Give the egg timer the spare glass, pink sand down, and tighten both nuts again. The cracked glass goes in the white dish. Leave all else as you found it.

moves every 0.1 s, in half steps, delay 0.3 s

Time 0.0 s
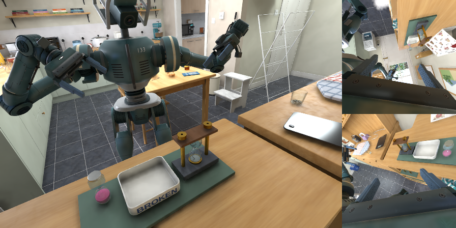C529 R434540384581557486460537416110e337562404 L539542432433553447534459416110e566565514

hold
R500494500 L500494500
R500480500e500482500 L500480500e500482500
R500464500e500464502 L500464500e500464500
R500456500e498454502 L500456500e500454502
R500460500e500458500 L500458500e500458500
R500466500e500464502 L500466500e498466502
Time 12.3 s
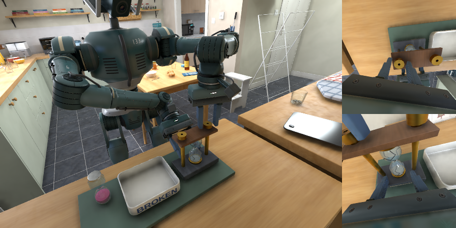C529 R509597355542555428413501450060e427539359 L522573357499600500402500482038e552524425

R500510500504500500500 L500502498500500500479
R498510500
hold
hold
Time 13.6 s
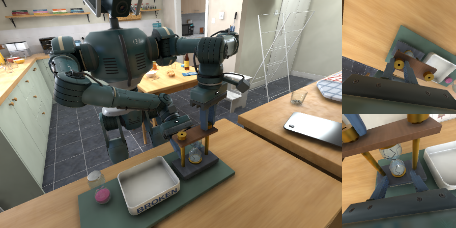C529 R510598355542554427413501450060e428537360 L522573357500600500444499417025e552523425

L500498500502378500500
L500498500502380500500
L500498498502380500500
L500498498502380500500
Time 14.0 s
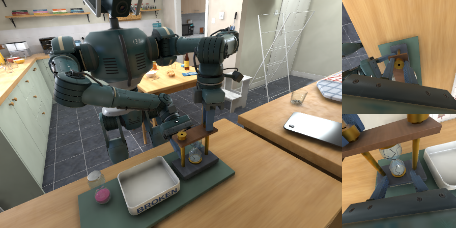C529 R510598355542554427413501450060e428537360 L522573357499600499529500404025e552523425

L500498498502378500500e498488500
R498514500 L500498498502380500500
L500498498502378500500
L500498498502378500500
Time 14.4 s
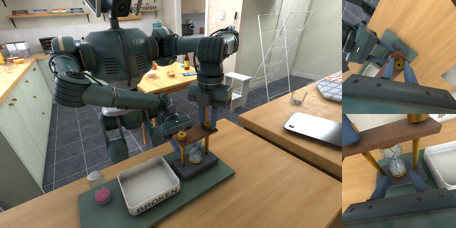C529 R510598355542554427413501450060e428537360 L522573357500600499588500452025e552523425

L500498498500380500500
L500498498500380500500
L500498498502378500500
L500498498502378500500
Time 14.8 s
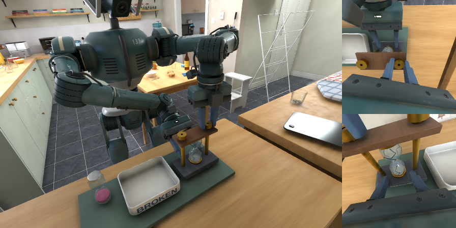C529 R510598355542554427413501450060e428538360 L522573357500600500588500548025e552521425

L500498498500378500500
L500498498500378498500
L500498498502380500500e498486500
L500498498502378500500
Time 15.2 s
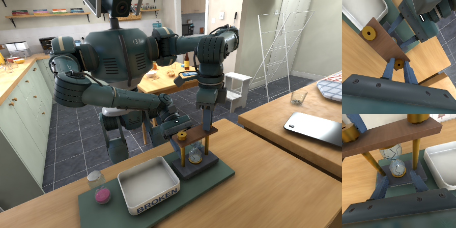C529 R510598355542554427413501450060e428538360 L522573357499600500528500596025e552520425

L500498498502388500500
L500498500502428500500
hold
hold
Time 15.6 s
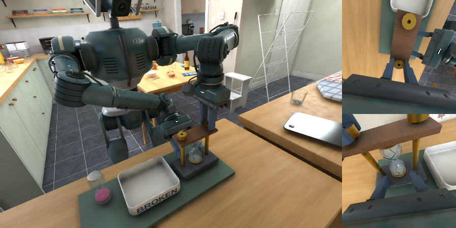C529 R510598355542554427413501450060e428537360 L522573357500600500444500583025e552518426

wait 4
L500496500
hold
hold
L500496500500500500510
hold
hold
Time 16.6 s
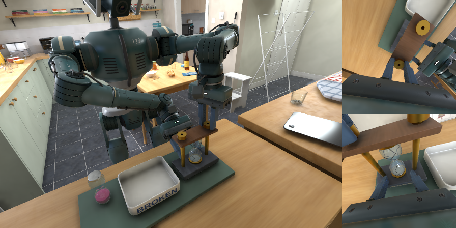C529 R510598355542554427413501450060e428537360 L522573357500600500428500569025e552518426

hold
L502504498502526500500
L502504498502572500500
L500502498500606500500
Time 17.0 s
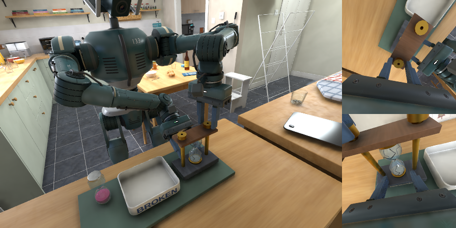C529 R510598355542554427413501450060e428537360 L522572357500600499428500569035e552518426

L500502498500618500500
L500502500500620500500
L500502500500620500500
L502502498500622502500
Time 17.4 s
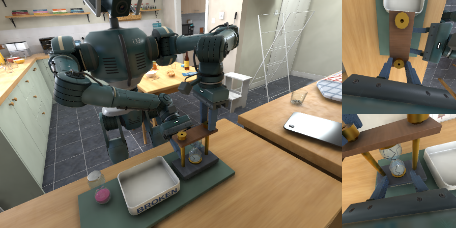C529 R510598355542554427413501450060e428537360 L522572357500600500476500597035e552519425

L502500498500618502500
L502500498498620500500
L500500498498620500500
L500502498500620500500
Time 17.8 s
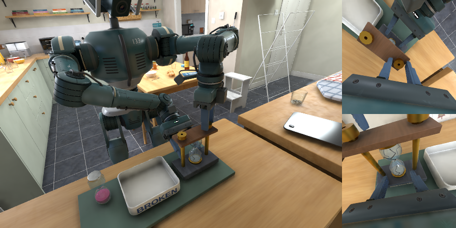C529 R510598355542554427413501450060e428537360 L522572357499600500560500580035e552520425

L500502498500622500500e498498498
L500502500500622500500
L500500500500622502500
L502502498500620502500
